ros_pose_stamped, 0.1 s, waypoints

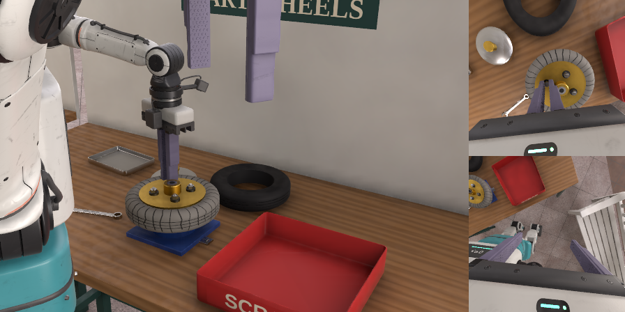R 279 -277 492, 0 0 -100, 0 -100 0, 128. L 406 274 120, 0 0 -100, 26 -96 0, 12. Base. Camera 53 -747 620, 41 82 -39, 90 -44 1
right_pose: {position: {x: 0.2794, y: -0.2767, z: 0.4920}, orientation: {x: -1.000, y: 0.001, z: -0.001, w: 0.000}}
right_gripper: {position: 0.1280}
left_pose: {position: {x: 0.4057, y: 0.2739, z: 0.1197}, orientation: {x: 0.991, y: 0.134, z: -0.002, w: 0.000}}
left_gripper: {position: 0.0119}
base: {forward: 0.0000, left: 0.0000, turn_left: 0.000}

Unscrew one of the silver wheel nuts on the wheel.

right_pose: {position: {x: 0.2802, y: -0.2771, z: 0.4915}, orientation: {x: -1.000, y: 0.001, z: 0.000, w: 0.000}}
left_pose: {position: {x: 0.4086, y: 0.2739, z: 0.1192}, orientation: {x: 0.825, y: 0.565, z: 0.002, w: -0.001}}
left_gripper: {position: 0.0000}
base: {forward: 0.0003, left: -0.0001, turn_left: -0.001}
